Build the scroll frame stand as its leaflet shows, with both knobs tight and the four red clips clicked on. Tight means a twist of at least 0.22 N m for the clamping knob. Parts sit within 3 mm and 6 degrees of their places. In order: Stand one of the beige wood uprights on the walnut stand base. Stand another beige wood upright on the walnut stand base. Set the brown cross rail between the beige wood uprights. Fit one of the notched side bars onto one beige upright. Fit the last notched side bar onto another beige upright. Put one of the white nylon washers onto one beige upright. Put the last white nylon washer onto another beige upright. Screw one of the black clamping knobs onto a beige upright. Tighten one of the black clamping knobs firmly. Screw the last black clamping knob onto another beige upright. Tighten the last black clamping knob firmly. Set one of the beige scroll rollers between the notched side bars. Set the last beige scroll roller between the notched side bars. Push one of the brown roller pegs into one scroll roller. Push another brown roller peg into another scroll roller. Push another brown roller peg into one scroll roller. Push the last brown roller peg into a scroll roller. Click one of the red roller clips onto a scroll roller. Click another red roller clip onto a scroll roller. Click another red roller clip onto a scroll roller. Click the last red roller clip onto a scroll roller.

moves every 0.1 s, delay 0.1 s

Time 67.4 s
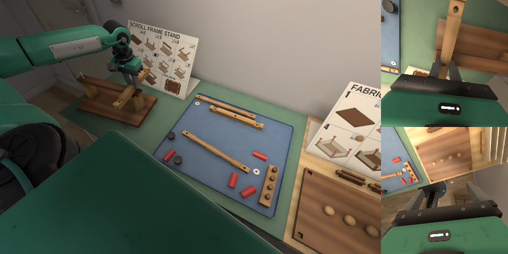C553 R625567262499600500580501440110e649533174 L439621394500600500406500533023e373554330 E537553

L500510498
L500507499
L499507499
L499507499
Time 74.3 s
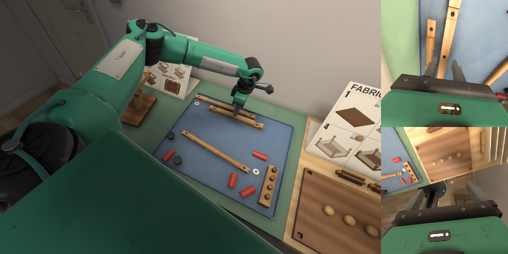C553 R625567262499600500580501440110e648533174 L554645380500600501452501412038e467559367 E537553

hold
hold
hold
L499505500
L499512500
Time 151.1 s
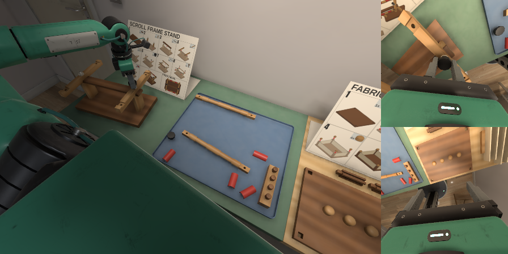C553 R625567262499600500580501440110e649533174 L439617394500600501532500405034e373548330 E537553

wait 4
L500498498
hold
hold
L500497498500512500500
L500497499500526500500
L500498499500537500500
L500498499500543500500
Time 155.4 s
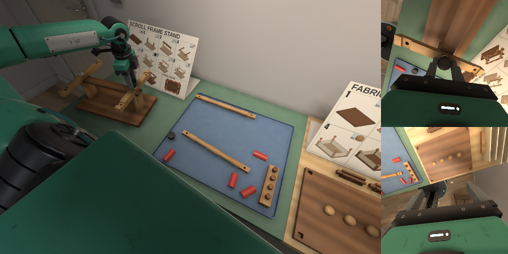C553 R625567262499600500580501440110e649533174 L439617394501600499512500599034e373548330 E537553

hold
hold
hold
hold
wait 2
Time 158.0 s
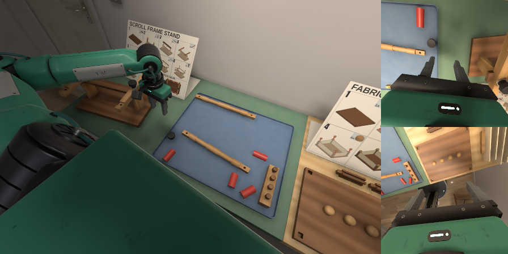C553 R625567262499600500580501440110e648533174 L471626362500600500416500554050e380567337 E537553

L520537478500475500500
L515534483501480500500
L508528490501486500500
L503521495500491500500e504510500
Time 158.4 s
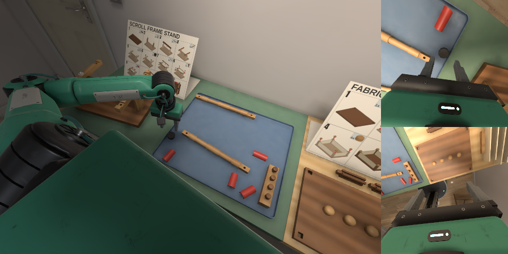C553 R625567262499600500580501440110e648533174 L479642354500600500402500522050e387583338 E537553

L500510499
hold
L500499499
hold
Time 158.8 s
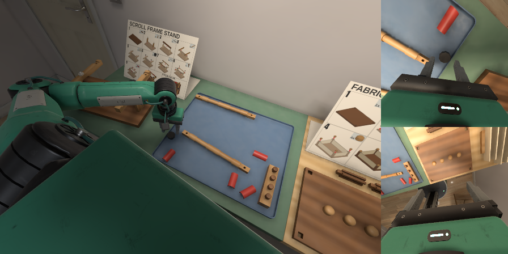C553 R625567262499600500580501440110e648533174 L480646353500600500401500516050e388585338 E537553

L499500499
L499506500
L499512500
L499515499500499499500
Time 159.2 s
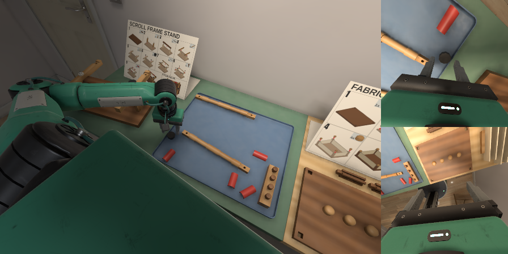C553 R625567262499600500580501440110e648533174 L480648353500600500401500517050e388586338 E537553

L499515499
L499512499
L499509499
hold
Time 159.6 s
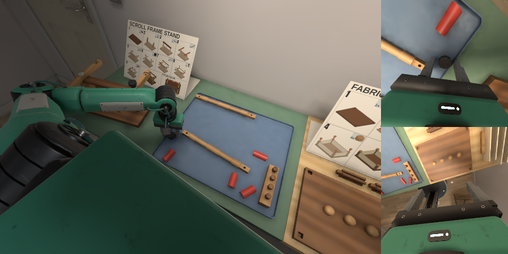C553 R625567262499600500580501440110e648533174 L479655353500600500401500516050e388588337 E537553

hold
hold
L500499500500500500460
L500499500500500500460
L499499499500500500460
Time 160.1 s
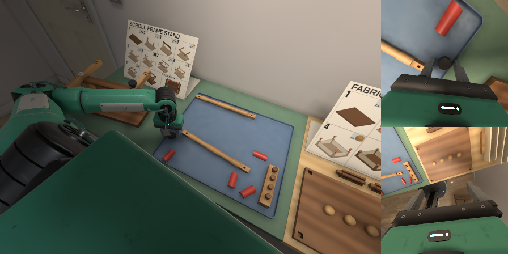C553 R625567262499600500580501440110e648533174 L479655353500600500401500516044e388588337 E537553

L499499499500500500490
L500499499500500500490
L500499499500500500490
hold
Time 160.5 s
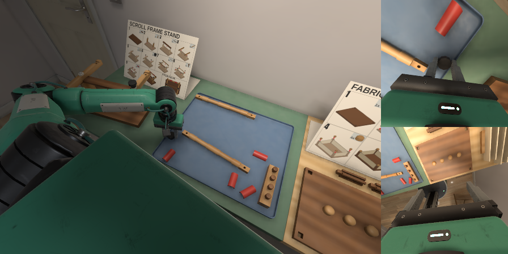C553 R625567262499600500580501440110e648533174 L479655353500600500401500516034e388588337 E537553

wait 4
L499500500
hold
hold
hold
L500488500
L500475500500498500500
L499463500500491500500
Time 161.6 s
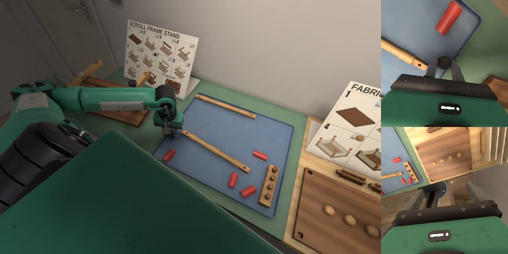C553 R625567262499600500580501440110e648533174 L479652354500600500401500515034e388587337 E537553

L497456501500483500500
L487455508500476500500
L476457515500472500500
L468461521500472500500
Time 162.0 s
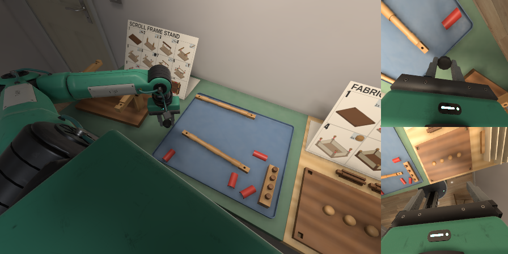C553 R625567262499600500580501440110e648533174 L475634356500600500401500487034e385579338 E537553

L464465524500473500500
L463467524500473500500
L463467524500473500500
L462467525500473500500
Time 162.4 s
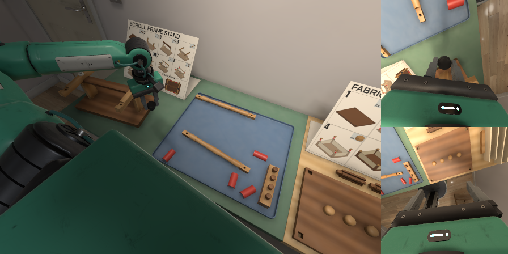C553 R625567262499600500580501440110e649533174 L460619367501600500415501448034e375555333 E537553

L461468525500473500500
L460472526500472501500
L459475527500472501500
L458478528500473500500
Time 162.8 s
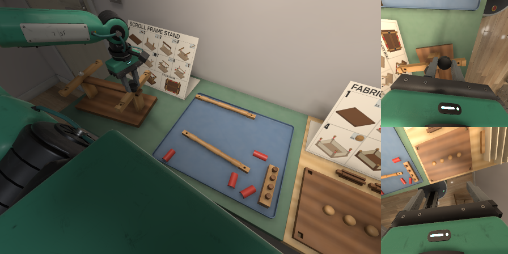C553 R625567262499600500580501440110e649533175 L444606379500600500444500417034e371533324 E537553

L456481528501473500500e498485489
L455485529501473501500e498492493
L455488529500473501500e500496498
L455491529500473501500e501499501
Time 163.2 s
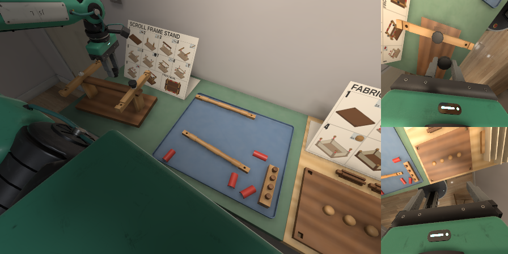C553 R625567262499600500580501440110e649533175 L425599392500600500482500402034e370525318 E537553

L455493530501473500500e501503503
L455496530501473500500
L454498529500473501500
L454501529500473501500
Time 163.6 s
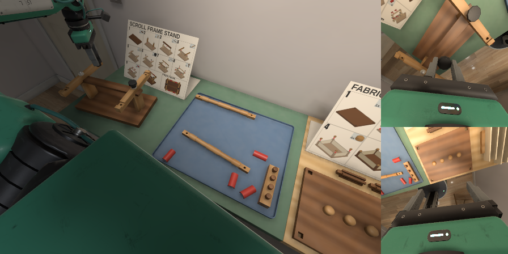C553 R625567262499600500580501440110e649533174 L405597405501600500523499403034e371526319 E537553

L455503530501473501500
L456506530501473501500
L459509528500473501500
L468519520500475501500
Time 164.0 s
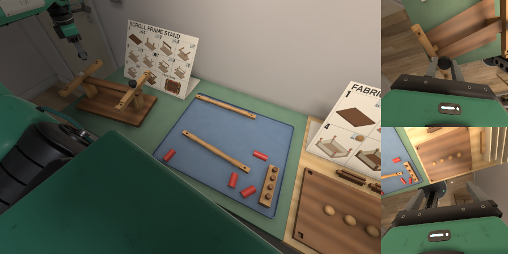C553 R625567262499600500580501440110e649533174 L385599419501600500560499420034e373534326 E537553

L479527512501478501500
L490525506501484501500
L497519501500490501500
L500510498
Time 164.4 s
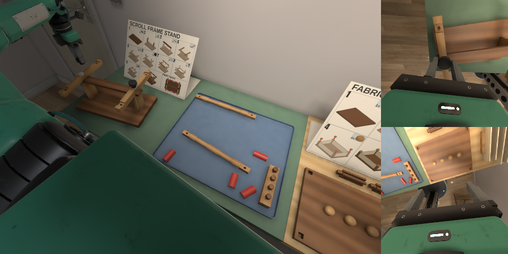C553 R625567262499600500580501440110e649533174 L377609424501600500581499441034e375547331 E537553

hold
hold
hold
L500499498
L499500495
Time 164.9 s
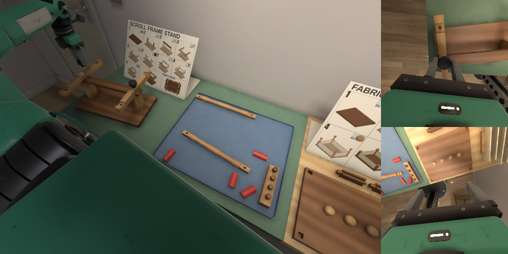C553 R625567262499600500580501440110e649533174 L377611425500600500582500442034e375549332 E537553

L496501489
L493500486
L493499485
L494501487
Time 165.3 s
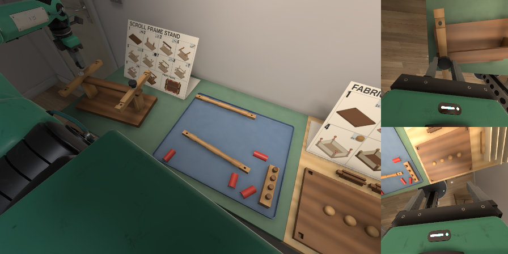C553 R625567262499600500580501440110e649533174 L376612421500600500582500442034e374541329 E537553

L496502491
L497503495
L499503497
L500503497
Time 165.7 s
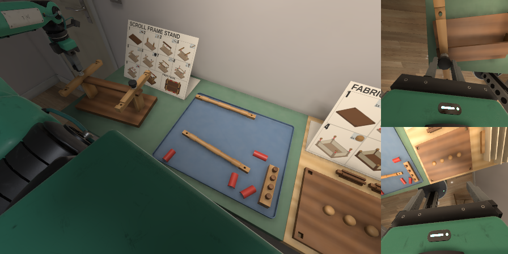C553 R625567262499600500580501440110e649533174 L374613418500600500582500442034e374536328 E537553

L501503498
L500502498
L500501498
hold
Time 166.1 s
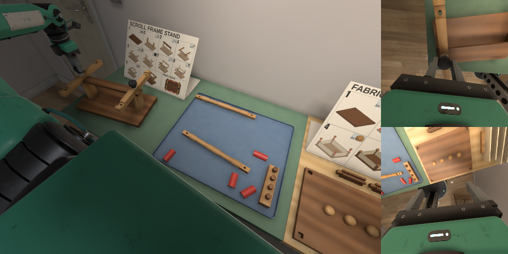C553 R625567262499600500580501440110e649533174 L374615418500600500582499442034e374536328 E537553

hold
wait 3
L501498497
hold
hold
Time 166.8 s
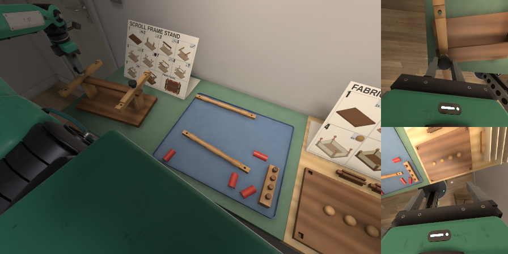C553 R625567262499600500580501440110e649533174 L374615418500600500582500442034e374536327 E537553

hold
L500498498500514500500
L500499498500530500500
L500500498500543500500
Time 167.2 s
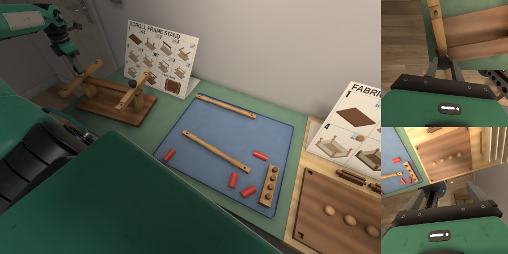C553 R625567262499600500580501440110e649533174 L374615418500600500572500431034e373536327 E537553

L500500498501552501500
L500500498501556501500
L500499498500557500500
L500499498500557500500
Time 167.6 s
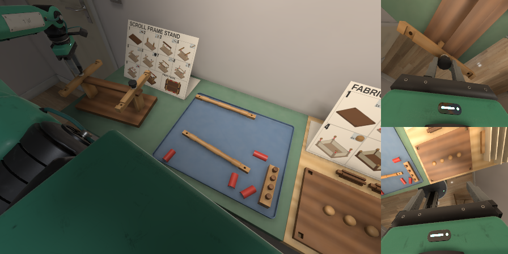C553 R625567262499600500580501440110e649533174 L374616418500600501503501400034e373536327 E537553

L501499498501557500500
L501499498501557500500
L501499498500557500500
L500499499500557500500
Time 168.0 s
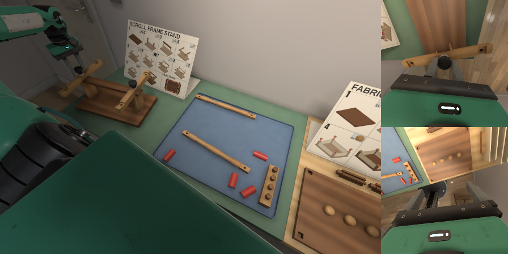C553 R625567262499600500580501440110e649533174 L374616417500600502426501433034e372536326 E537553

L500500499500557499500
L500499498501557499500
L501499498501558499500
L501500499500558499500e499509501
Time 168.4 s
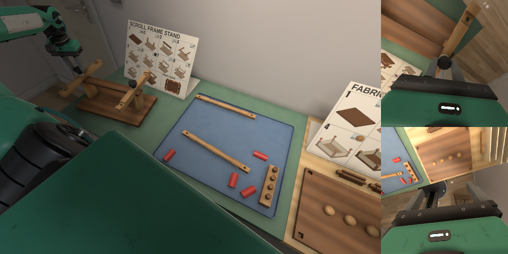C553 R625567262499600500580501440110e649533174 L374616417501600502401500512034e372537326 E537553

L501500499500557499500
L501499498500557499500
L501499498499557499500
L501499498499557500500
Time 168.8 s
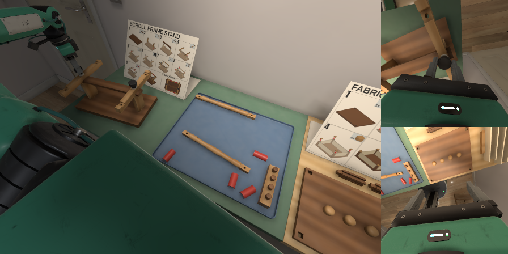C553 R625567262499600500580501440110e649533174 L374616418501600502445499583034e371539325 E537553

L501499497499557500500
L500499497499557500500
L500499497499557500500
L500499498499557500500
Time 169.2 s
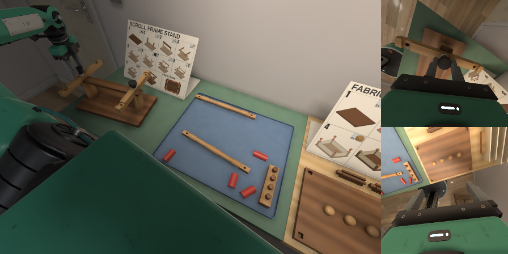C553 R625567262499600500580501440110e649533174 L374616418502600501527498596034e371540326 E537553

L500499498499558500500
L500500498499557500500
L500499498500553501500
L500499498500534501500
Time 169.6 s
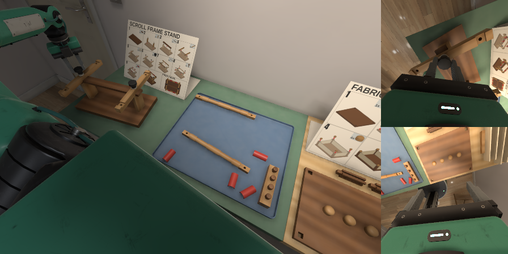C553 R625567262499600500580501440110e649533174 L374616418502600500590499543034e372542326 E537553

hold
L500499498
L500499498500500500500
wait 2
L500500498500500500512
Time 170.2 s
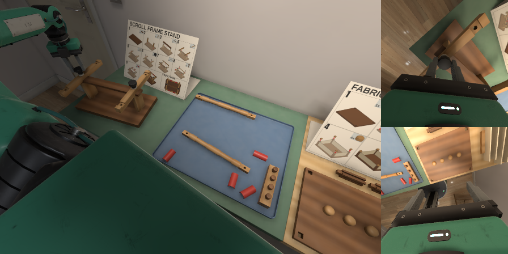C553 R625567262499600500580501440110e649533174 L374616418501600500597499524034e372542326 E537553

hold
hold
hold
L500498498500496500500
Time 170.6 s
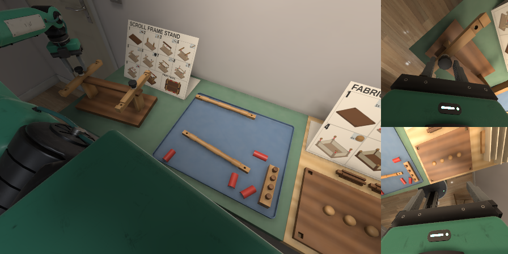C553 R625567262499600500580501440110e649533174 L374616418501600500597499524046e372542326 E537553

L501498498500477500500
L501498498500455500500e499504499
L500498498500445500500
L500498499500443500500
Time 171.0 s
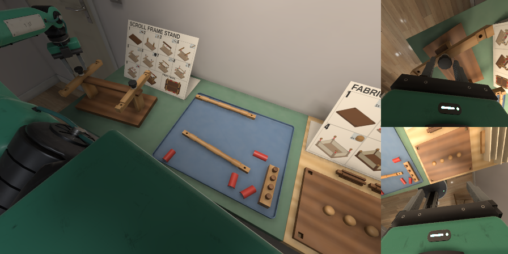C553 R625567262499600500580501440110e649533174 L374616417502600500583499556046e371542326 E537553

L500499498500443500500
L501499498500443499500
L500498499500443499500
L500498499500443500500
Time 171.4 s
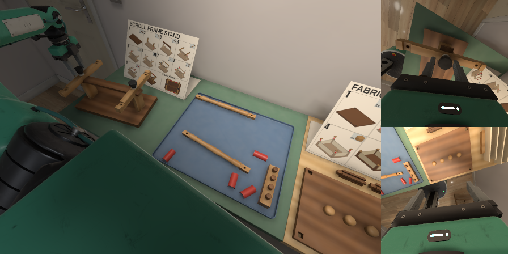C553 R625567262499600500580501440110e649533174 L374616417502600500512499599046e371541326 E537553

L500499499500443500500
L500499499500443500500
L500498499500443500500
L500498498500443500500
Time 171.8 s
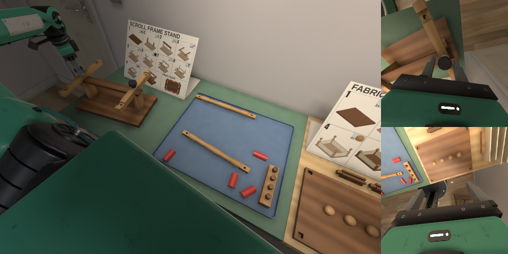C553 R625567262499600500580501440110e649533174 L374616418502600502433500574046e372540326 E537553

L500498498500443500500
L500498499500444500500
L500499499500443500500
L500499498500443500500
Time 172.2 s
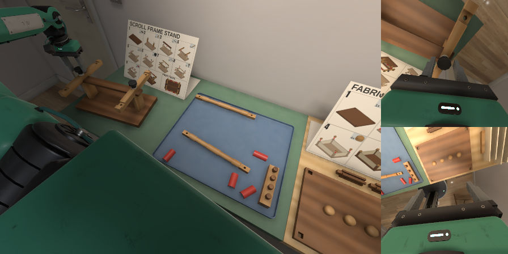C553 R625567262499600500580501440110e649533174 L374616418501600502400501498046e372538326 E537553

L500498498500443500500e500502500
L500498498500443500500
L501499498500443500500
L500499498500443500500
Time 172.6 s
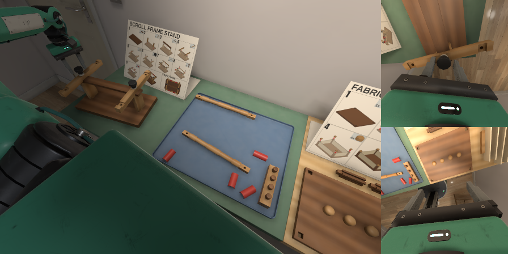C553 R625567262499600500580501440110e649533174 L374616418500600502437501422046e372538326 E537553

L500499498500444500500
L500498499500444500500
L500498498500443500500
L501499498500443500500
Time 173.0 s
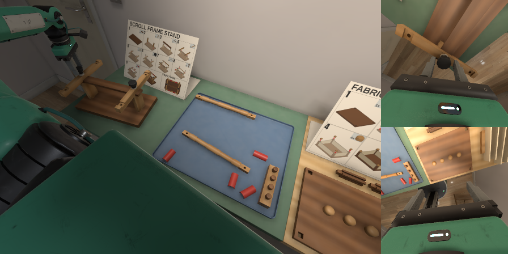C553 R625567262499600500580501440110e649533174 L374616418499600501517501401046e373537327 E537553

L501499498500443500500
L500499498500447499460
L500498498500467499460
L500498498500488500465
